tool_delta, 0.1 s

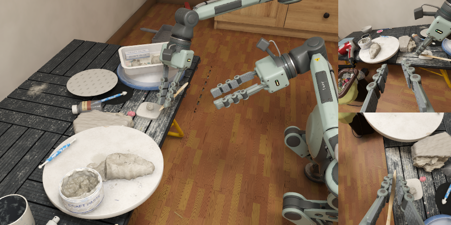R -16 577 780, -25 91 -33, -81 -1 59, 11. L 128 487 671, -88 47 -5, -6 0 100, 37. Camera 972, 0 63 78, 100 1 0

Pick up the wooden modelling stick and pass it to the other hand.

R521493495493501517496 L500500500
